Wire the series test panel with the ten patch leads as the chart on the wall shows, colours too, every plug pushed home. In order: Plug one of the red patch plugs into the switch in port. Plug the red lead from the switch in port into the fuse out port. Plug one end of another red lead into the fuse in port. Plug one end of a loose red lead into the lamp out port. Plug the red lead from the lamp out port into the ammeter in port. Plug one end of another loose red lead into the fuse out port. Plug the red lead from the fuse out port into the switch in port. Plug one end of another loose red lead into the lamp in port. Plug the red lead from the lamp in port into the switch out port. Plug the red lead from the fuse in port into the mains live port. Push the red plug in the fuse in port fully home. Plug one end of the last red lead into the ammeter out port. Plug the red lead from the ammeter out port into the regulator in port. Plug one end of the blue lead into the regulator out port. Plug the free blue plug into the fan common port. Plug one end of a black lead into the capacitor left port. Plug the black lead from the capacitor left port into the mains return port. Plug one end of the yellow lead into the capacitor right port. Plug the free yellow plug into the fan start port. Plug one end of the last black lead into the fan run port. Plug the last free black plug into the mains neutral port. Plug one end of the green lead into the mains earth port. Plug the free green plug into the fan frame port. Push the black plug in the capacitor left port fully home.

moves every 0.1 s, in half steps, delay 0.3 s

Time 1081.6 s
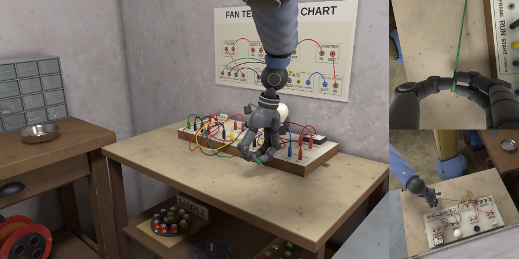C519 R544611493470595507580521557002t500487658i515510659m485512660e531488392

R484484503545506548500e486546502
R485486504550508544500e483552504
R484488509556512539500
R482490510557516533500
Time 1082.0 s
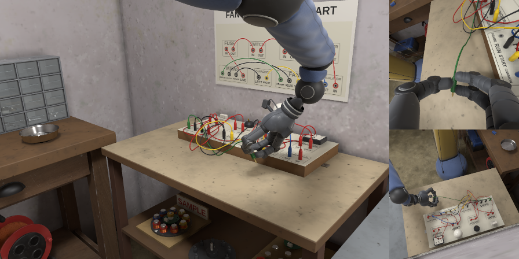C519 R541606494437571532570535562002t500487658i515510659m485512660e529496389

R483492511552516524500e469572463
R485494513547518515500e470568449
R487494513539520509500i500487493m500485493e466566437
R490494513531522503500e463564434
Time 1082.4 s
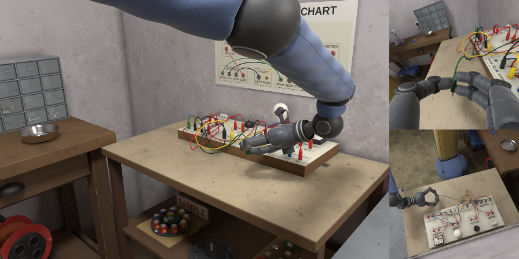C519 R538603497427534559567527569002t500487658i515510659m485512660e525510381

R492494515527524501500e462562436
R493494516522526498500e460562437
R494494518519526495500e458556441
R495494522515530493500e459548438
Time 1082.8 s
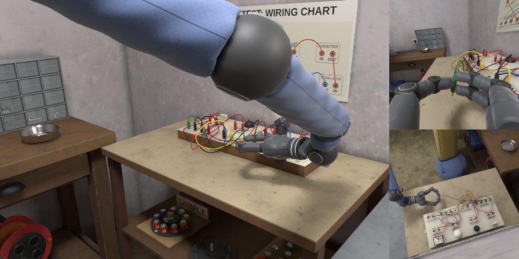C519 R536601501434514574575512565002t500486658i515510659m485512660e518521366

R496492527511536491500e458544434
R496490529508540488500e454544436
R497488534503546487500e450544440
R499488540497552490500e449544446
